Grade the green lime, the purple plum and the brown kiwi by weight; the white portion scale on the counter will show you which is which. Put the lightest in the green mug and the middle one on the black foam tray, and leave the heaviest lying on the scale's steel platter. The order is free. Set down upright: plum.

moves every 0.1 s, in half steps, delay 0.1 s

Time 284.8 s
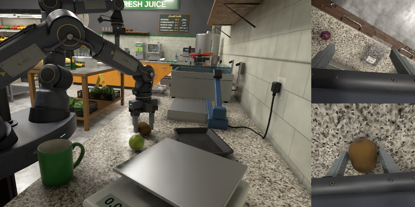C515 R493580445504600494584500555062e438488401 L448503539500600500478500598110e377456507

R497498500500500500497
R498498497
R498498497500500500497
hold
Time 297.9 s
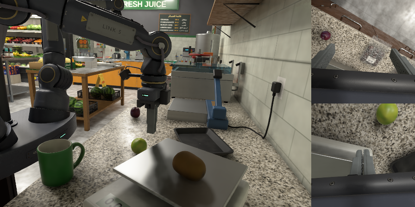C515 R502555384500600500532500595002e430476359 L448503539500600500478500598110e377456507

R499490498500500500540
R497480502500500500540
R489478515502500499540
R480484534502500499540
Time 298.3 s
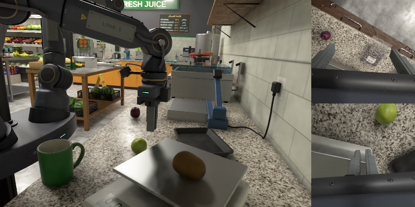C515 R501553384500600500532500595016e430476359 L448503539500600500478500598110e377456507

R468508552500500500540
R463534566500500500536
R463546566
R468542558500500500500
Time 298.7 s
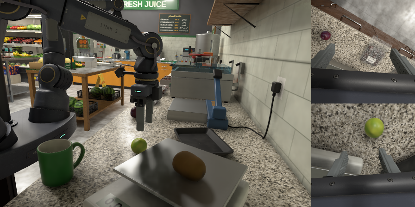C515 R495556396500600500531500595068e428473362 L448503539500600500478500598110e377456507

R475528540
R485516523
R491506509
R495502503
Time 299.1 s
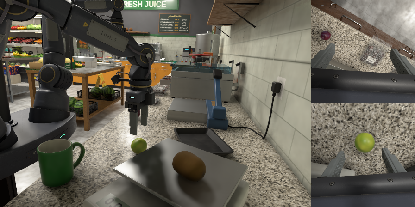C515 R491562404500600500532500595074e429473366 L448503539500600500478500598110e378456507

hold
hold
R499508498
R499518498500500500497
R500536500
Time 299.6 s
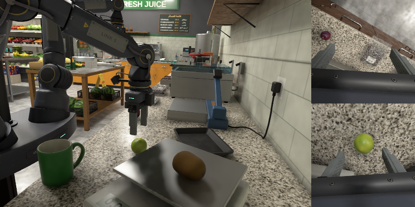C515 R491563404500600500531500595074e429473367 L448503539500600500478500598110e378456507

R501552502
R500560500
R499556498500500500497
R496544498
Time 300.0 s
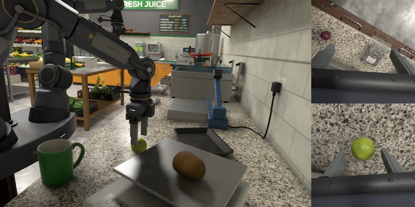C515 R492573405500600500532500595071e433477368 L448503539500600500478500598110e378456507

R497526500500500497497
R497510500
R499502498500500500497
hold
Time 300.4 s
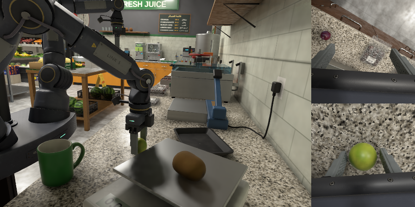C515 R491580405500600500532500595065e435479369 L448503539500600500478500598110e377456507

R499498498500500500497
hold
R497498500500500500497
hold
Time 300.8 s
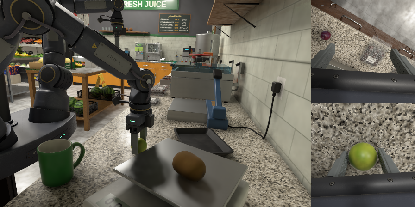C515 R492580405500600500532500595059e435479369 L448503539500600500478500598110e377456507

R497498500500500500497
hold
R498498497502500499497
hold
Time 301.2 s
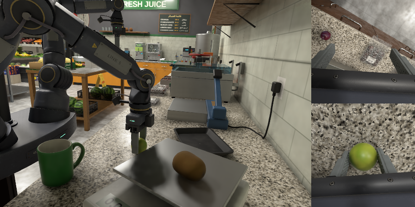C515 R491580405500600500532500595053e435479369 L448503539500600500478500598110e377456507

R499498498500500500500
hold
R497498500500500500497
hold
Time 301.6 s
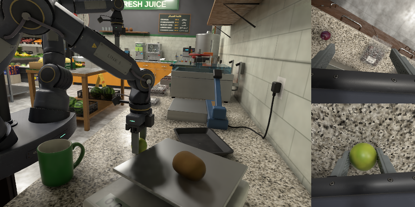C515 R492580405500600500532500595051e435479369 L448503539500600500478500598110e377456507

hold
R499488498
R498472497
R501446492
R508428480e479482481
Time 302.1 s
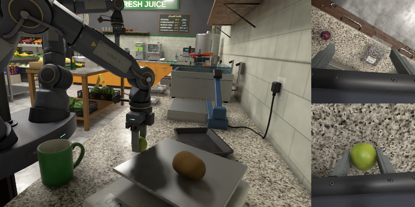C515 R492577404500600500532500595050e434478368 L448503539500600500478500598110e377456507

R520428456e482488471
R530436429e488494467
R537446417500502500500e494500467
R539452413
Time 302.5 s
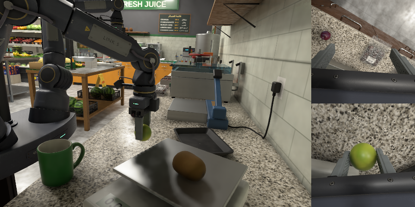C515 R496563396500600500532500595050e430475363 L448503539500600500478500598110e377456507

R540454412
R539454410
R539458413500502500500
R537466417
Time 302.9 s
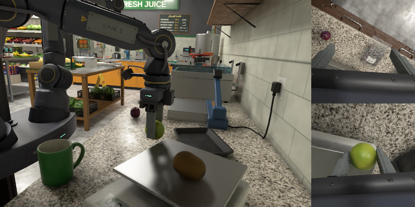C515 R505553377500600500532500595050e431477357 L448503539500600500478500598110e377456507

R527496439
R514526465
R503536488
R498524497499500498517
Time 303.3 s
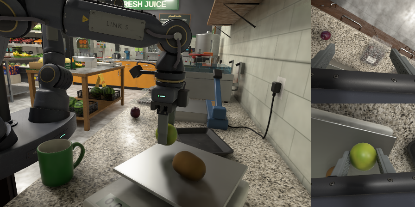C515 R511552365500600501533500594050e434482354 L448503539500600500478500598110e377456507

R497510500
R499502498
hold
hold
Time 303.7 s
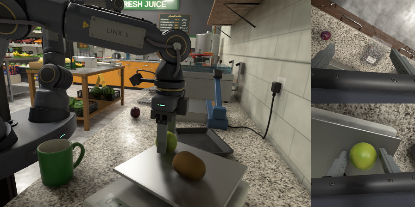C515 R511555364500600500533500594067e434483354 L448503539500600500478500598110e377456507

hold
R497486500
R497470500
R497442502
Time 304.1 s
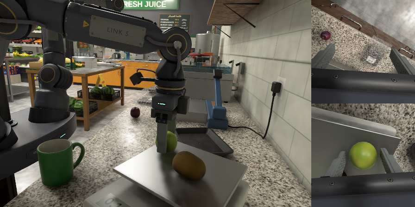C515 R511554364500600500533500594067e434483354 L448503539500600500478500598110e377456507

R494424509499500498503
R485436540498500494500
R476462573497500492500
R470492595497500492500
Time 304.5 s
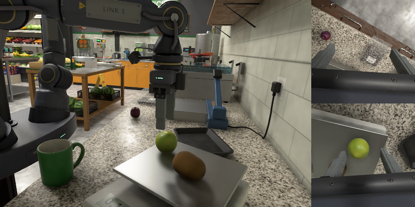C515 R509541370503600499533500594067e431478356 L448503539500600500478500598110e377456507

R469510601496500491500
R468520604497500490500e484478529
R468520604497500490500
R467520602497500490500
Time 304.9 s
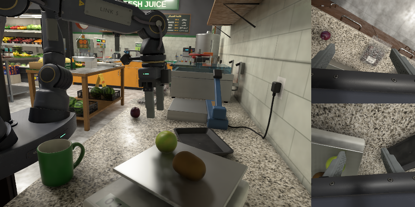C515 R503543391510599496533500594070e427471363 L448503539500600500478500598110e377456507

R466518603497500490500
R468518599497500490500
R469518601497500490500
R469520601497500490500
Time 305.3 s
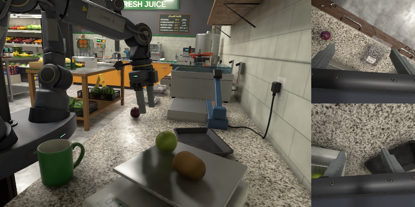C515 R497548413517598494533500594070e425468373 L448503539500600500478500598110e378456507

R469520601499500491500
R468518599497500492500
R467518602496500491500
R466518600497500490500e498512570
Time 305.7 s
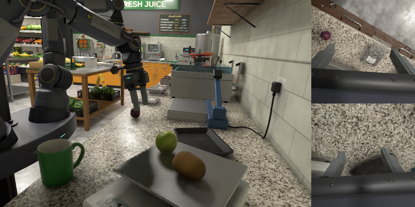C515 R491552435524597491534501594070e424469386 L448503539500600500478500598110e378456507

R468518599497500490500e497516568
R467518602497500490500
R469518598497500490500
R468518599497498490500
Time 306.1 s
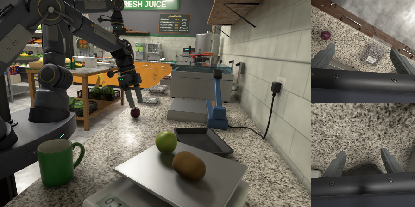C515 R484556457531594489534500594070e423472402 L448503539500600500478500598110e377456507

R469518601497498490500
R469518601497500490500
R469518601497500490500
R470518595497500490500
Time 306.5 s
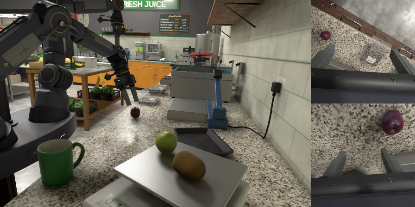C515 R478561479538592486534500594070e420479420 L448503539500600500478500598110e377456507

R474514580499500491500
R480510558498500494500
R487506537
R492502516
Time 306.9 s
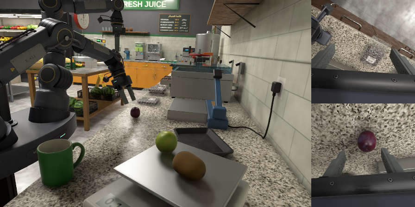C515 R473564495542589484534500594070e415489435 L448503539500600500478500598110e377456507

hold
hold
R499498498
R499500498
R503506498
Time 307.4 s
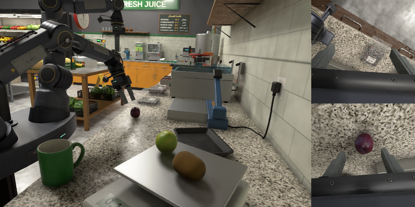C515 R473564496542589485534500594070e415491437 L448503539500600500478500598110e377456507

R508516497500500500497
R517532496
R523546494
R526554489
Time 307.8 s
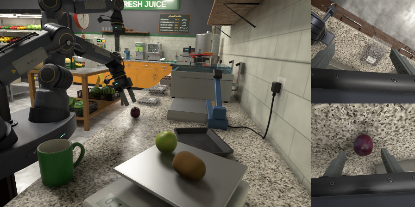C515 R475568496542589485534500594070e416494437 L448503539500600500478500598110e377456507

R525550490
R517536493
R510522493
R504510495
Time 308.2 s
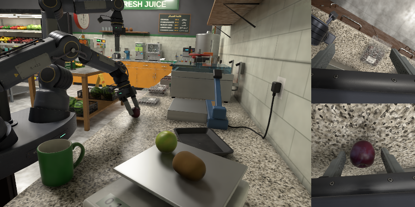C515 R480578494542589484534501594069e419500438 L448503539500600500478500598110e377456507

R499502498502500499497
R497498500
R497498500499500498497
hold
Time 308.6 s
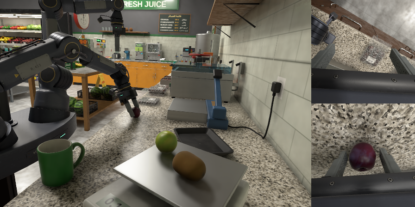C515 R481580494543589485534500594064e420500438 L448503539500600500478500598110e377456507

R497498500500500500497
R498498497
R498498497500500500497
hold
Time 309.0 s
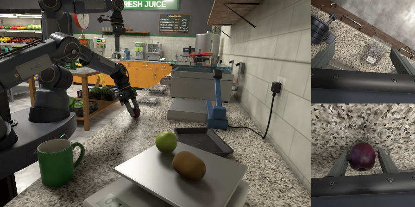C515 R481580494543589485534500594058e420500438 L448503539500600500478500598110e377456507

R499498498500500500497
hold
R496498498500500500497
R496498498
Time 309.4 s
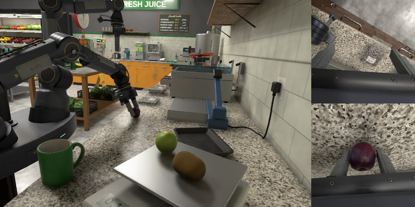C515 R481580494543589484534500594052e420500438 L448503539500600500478500598110e377456507

R497498500502500499497
R499498498
hold
hold
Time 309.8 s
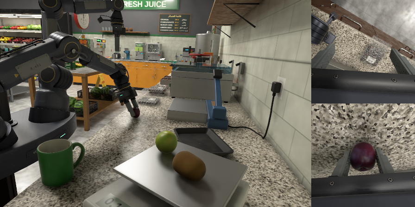C515 R481580494543589485534500594048e419500438 L448503539500600500478500598110e377456507

R496486498500500500497
R492472496e501488492
R493454476
R497450448
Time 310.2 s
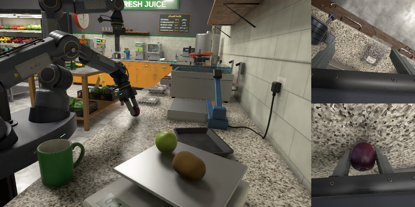C515 R480577494543589485534500594047e419498437 L448503539500600500478500598110e377456507

R505454420
R508464398
R511470391498502501500
R510468390
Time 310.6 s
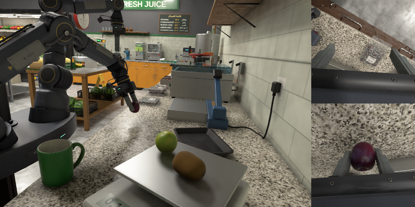C515 R481568479543589485533500594047e420484425 L448503539500600500478500598110e377456507

R510468390500502500500
R511470391
R511470391500502500500e497458421
R512470390
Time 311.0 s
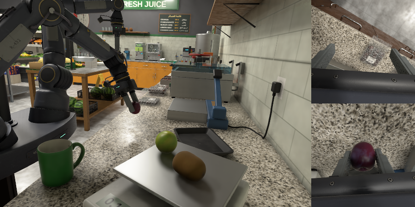C515 R484562456543589485534500594047e418471409 L448503539500600500478500598110e378456507

R512470393500502500500
R511470391
R509470393498502501500
R511470391
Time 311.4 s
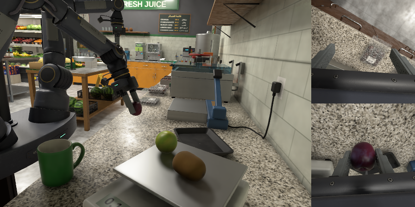C515 R487556433543589485535499593047e416463392 L448503539500600500478500598110e378456507

R511470391500502500500
R511470391
R511470391499502498500
R511470391
